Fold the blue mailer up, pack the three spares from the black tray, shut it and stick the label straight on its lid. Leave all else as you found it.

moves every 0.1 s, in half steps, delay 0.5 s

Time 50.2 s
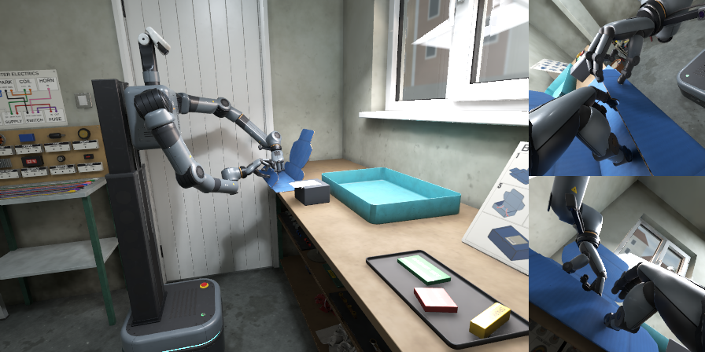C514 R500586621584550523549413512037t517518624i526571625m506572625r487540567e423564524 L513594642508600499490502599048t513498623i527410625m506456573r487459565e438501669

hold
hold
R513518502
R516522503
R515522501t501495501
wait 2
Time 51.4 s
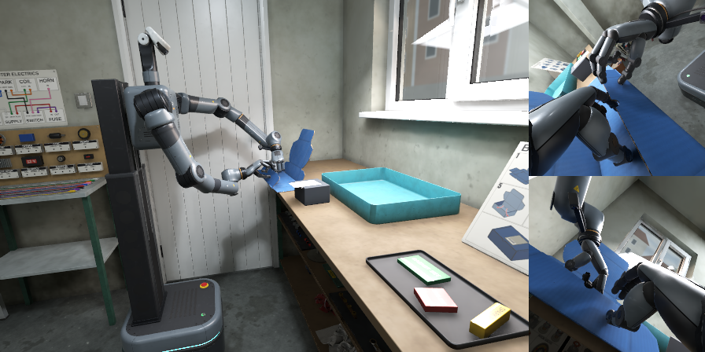C514 R500588621583551523549414513030t516525623i526571625m506572625r487540567e423564524 L514594642508600499489502599048t514498623i527411625m506456573r487459565e438501668

R513488483498476505500t502486501i500502500m500502500
R504484482498474505500t500485500i500503500m500503500
R493482486498478505500
R482488492497482503500t498493499i500503500m500503500
R480494497497486503500
R480502499497490503500t498501500i500502500m500502500
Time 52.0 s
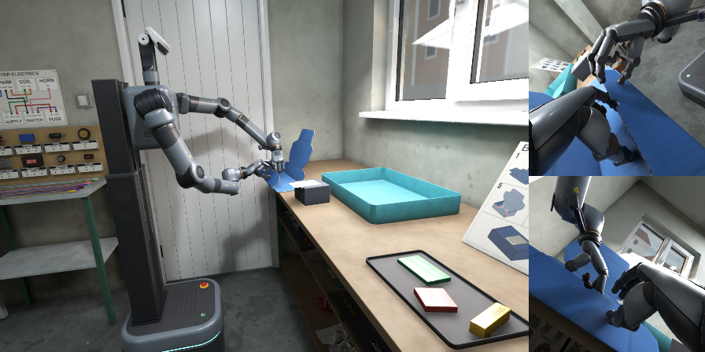C514 R501586620580553530550415518041t519517624i526574625m506574625r487540567e424564517 L513594642508600499489502599048t514498623i527411625m506456573r487459565e438500669

R482508498497492503500i500499500m500499500
R483510500497494503500t500510500i500498500m500498499r500500499
R483510500499494503500t500511500i500497500m500497499r500500497
R480514499499492503500t500502500i500502500m500502500r500499500
R480518497497492503500t500502500i500502500r500500501
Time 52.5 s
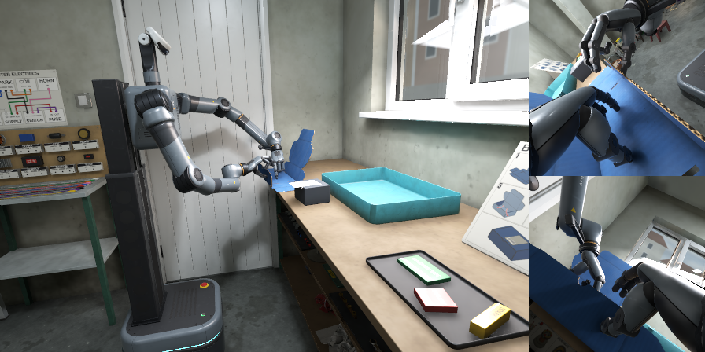C514 R497582617573556540549417527055t518506623i526577625m506577625r487540567e424564507 L513594642508600499489502599048t514499623i527411625m506456573r487459565e438500669

R487514498i500503500
Rt500501500
R503502503
R505502502501500502500
hold
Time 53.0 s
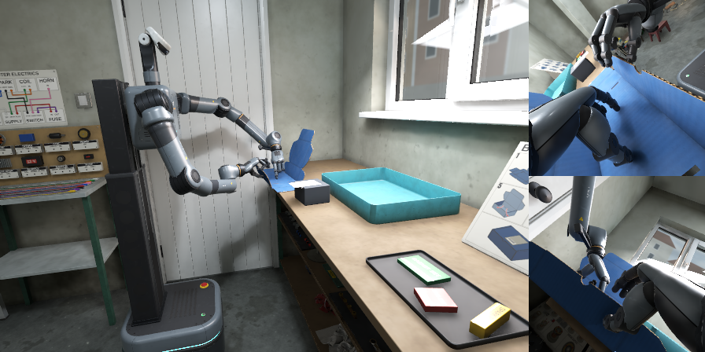C514 R491585616568559543549419532047t517514624i526577625m506577624r487540566e423564503 L513594642508600499490502599048t514499623i527411625m506456573r487459565e438500669

R503500503499502503500t500501500 L492520503
R503494503493510515500t500505500i500497500m500498500r500500499 L495508504
R503486503485518531500t500503500i500498500r500499500e446522539 L495494504498496501500
R503482503482520538500t500507499i500496499m500496499r500500499e463514545 L501484504498488501500
R503480501483520540500t500501500i500499500m500498500r500500501e501502544 L510478503497482499500t501500500i500499500m500500502r500501502
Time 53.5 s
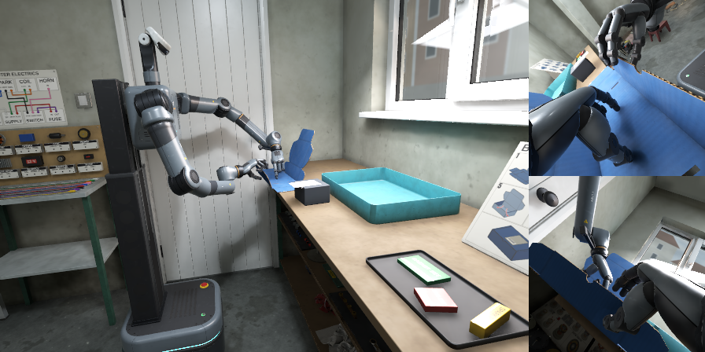C514 R490586616567560544550420532047t517515624i526578625m506578625r487540567e422564502 L513594642508600499490502599048t514499623i527411625m506456573r487459565e438500669

R503482501481522541500t500503500i500498500r500501500e531492544 L509484501497486499500t501501500
R503486501481522541500t500500501m500498500r500500501e547486547 L504496499
R503490503483518536500t500505500i500498500r500500499e546482545 Li500499500
R505496502485516531500t500501500i500498500m500498500r500499500e540482541
R505508502488512521500t500505499i500497500m500498500e531486527
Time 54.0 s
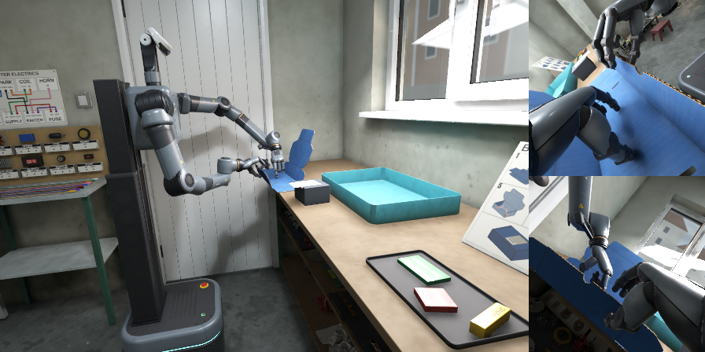C514 R491583616557577530570436532039t517520623i526575624m506575624r487540566e416567511 L514592643508600499484503599047t516497624i527411625m506456573r487459565e436497671

R507518502494506513500t501513497i499493499m500494499r500500498e524490515
R511530500498502505500t500501500i500497500m500497500r500501500e525490499
R513532500t500508498i500496499m500496499r500501499e528488490
R508522499t499494502i500501501m500500501r500500501e521492493
Rt499496501r500500501
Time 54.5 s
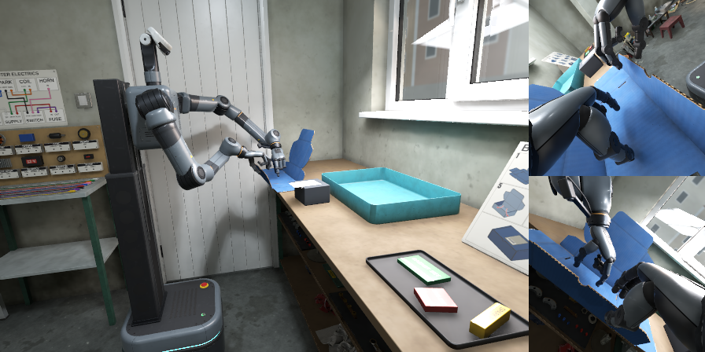C514 R491582616532594510591467525034t517523624i526573625m506573624r487540566e427563521 L515591643508600498480504598049t517498624i528410625m506456575r487460567e436497671

R500500500500500500500m500501501
hold
R500500500
hold
R497500499
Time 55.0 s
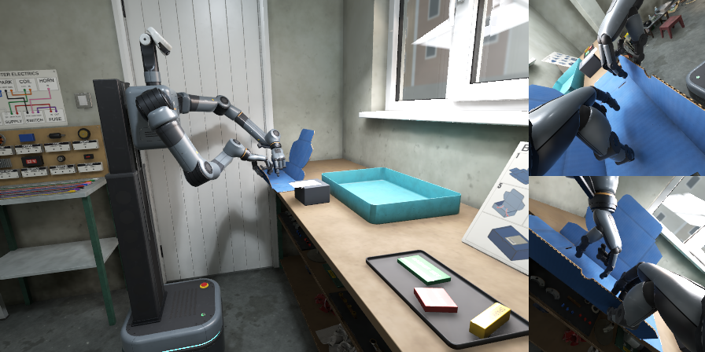C514 R493588616528596507592471524024t517528623i525568624m506569624r487540566e432561520 L515591643508600498480504598049t517498624i528410625m506456575r487460567e436497671

R495498498
hold
hold
hold
R500498500t500504500i500495500m500496500
R501496502499500503500t500506500i499493500m500495500
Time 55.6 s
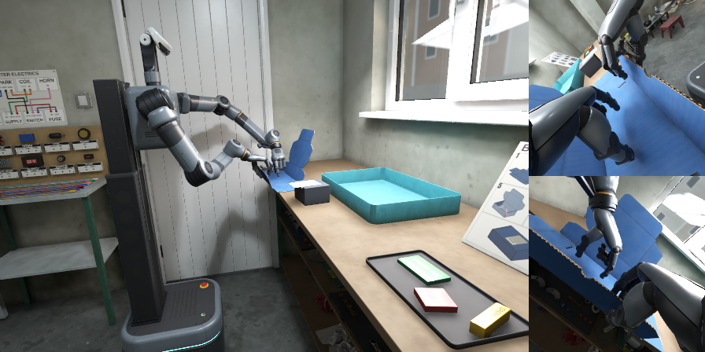C514 R493588616528596508592471524028t516525624i526569625m506569625r487540567e432561520 L515591643508600498480504598049t517498624i528410625m506456575r487460567e436497671

Rm500495500
Rt500505500i499493500m500495500
Rt500505500i499493500m500495500
Ri499493499m500495500
Rt500505500i499492499m500495500
Rt500505500m500495500
